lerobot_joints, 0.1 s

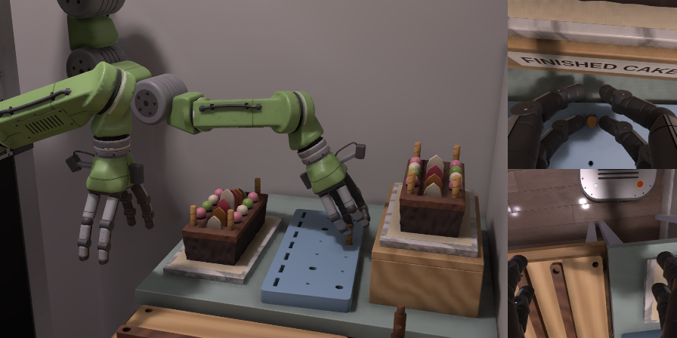R joints -10 -66 95 80 125 141 45, 338 -153 117, 0 0 -100, 0 100 0, 126, tips 18 -74 147, 18 74 147, -18 74 147, -18 -74 147. L joints -8 1 60 38 14 -80 129, 683 151 74, 52 7 -85, 14 -99 0, 12, tips 18 14 147, 18 -14 147, -18 -15 147, -18 15 146. Torso joints 753. Base. Camera 919 -1035 587, -34 89 -32, 93 36 0
{"right_j1.pos": -9.8, "right_j2.pos": -65.6, "right_j3.pos": 94.7, "right_j4.pos": 80.4, "right_j5.pos": 125.2, "right_j6.pos": 141.2, "right_j7.pos": 45.0, "right_grip.pos": 100, "right_thumb_x.pos": 18.4, "right_thumb_y.pos": -73.8, "right_thumb_z.pos": 146.7, "right_index_x.pos": 18.4, "right_index_y.pos": 73.6, "right_index_z.pos": 146.7, "right_middle_x.pos": -18.4, "right_middle_y.pos": 73.6, "right_middle_z.pos": 146.7, "right_ring_x.pos": -18.4, "right_ring_y.pos": -73.6, "right_ring_z.pos": 146.7, "left_j1.pos": -7.9, "left_j2.pos": 0.9, "left_j3.pos": 59.8, "left_j4.pos": 37.6, "left_j5.pos": 13.7, "left_j6.pos": -79.6, "left_j7.pos": 129.5, "left_grip.pos": 10, "left_thumb_x.pos": 18.4, "left_thumb_y.pos": 14.0, "left_thumb_z.pos": 146.6, "left_index_x.pos": 18.4, "left_index_y.pos": -14.0, "left_index_z.pos": 147.1, "left_middle_x.pos": -18.4, "left_middle_y.pos": -14.8, "left_middle_z.pos": 146.6, "left_ring_x.pos": -18.4, "left_ring_y.pos": 15.3, "left_ring_z.pos": 146.4, "t1.pos": 753.5, "forward.pos": 0.0, "left.pos": 0.0, "turn_left.pos": 0.0}

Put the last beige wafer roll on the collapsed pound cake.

{"right_j1.pos": -9.8, "right_j2.pos": -65.6, "right_j3.pos": 94.7, "right_j4.pos": 80.4, "right_j5.pos": 125.2, "right_j6.pos": 141.2, "right_j7.pos": 45.0, "right_grip.pos": 100, "right_thumb_x.pos": 18.4, "right_thumb_y.pos": -73.8, "right_thumb_z.pos": 146.7, "right_index_x.pos": 18.4, "right_index_y.pos": 73.6, "right_index_z.pos": 146.7, "right_middle_x.pos": -18.4, "right_middle_y.pos": 73.6, "right_middle_z.pos": 146.7, "right_ring_x.pos": -18.4, "right_ring_y.pos": -73.6, "right_ring_z.pos": 146.7, "left_j1.pos": -7.8, "left_j2.pos": 0.8, "left_j3.pos": 59.8, "left_j4.pos": 37.6, "left_j5.pos": 13.7, "left_j6.pos": -79.6, "left_j7.pos": 129.5, "left_grip.pos": 2, "left_thumb_x.pos": 18.4, "left_thumb_y.pos": 9.0, "left_thumb_z.pos": 146.6, "left_index_x.pos": 18.4, "left_index_y.pos": -8.0, "left_index_z.pos": 146.1, "left_middle_x.pos": -18.4, "left_middle_y.pos": -9.8, "left_middle_z.pos": 146.6, "left_ring_x.pos": -18.4, "left_ring_y.pos": 10.3, "left_ring_z.pos": 146.4, "t1.pos": 753.5, "forward.pos": 0.2, "left.pos": 0.0, "turn_left.pos": 0.0}
